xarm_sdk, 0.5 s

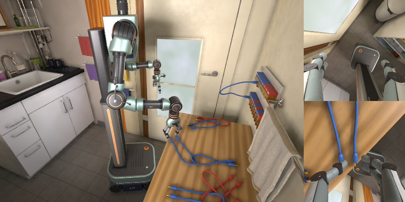R 323 -324 842, -1 3 -100, -95 -32 -1, 33, tips 0 -25 145, 12 25 146, -12 25 146. L 272 255 893, 0 0 -100, 25 -97 0, 126, tips 0 75 145, 12 -74 147, -12 -74 147. Base. Camera 169 -1044 1523, 3 86 -51, 100 -5 -2
right.set_servo_cartesian([322.5, -323.8, 842.5, -179.7, 1.9, -71.6])
right.set_gripper_position(222)
right.move_thumb(0.0, -25.4, 145.2)
right.move_index(11.5, 24.7, 146.5)
right.move_middle(-11.5, 24.6, 146.4)
left.set_servo_cartesian([272.4, 255.2, 892.5, -180.0, -0.2, 14.4])
left.set_gripper_position(850)
left.move_thumb(0.0, 75.1, 145.4)
left.move_index(11.5, -74.1, 146.5)
left.move_middle(-11.5, -74.1, 146.5)
base.move(0.0, 0.0, 0.0)

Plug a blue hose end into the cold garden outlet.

right.set_servo_cartesian([321.9, -323.0, 823.9, -179.8, 3.4, -70.9])
right.set_gripper_position(157)
right.move_thumb(0.0, -21.6, 144.0)
right.move_index(11.5, 21.4, 145.8)
right.move_middle(-11.5, 21.3, 145.7)
base.move(0.2, 0.0, 0.0)
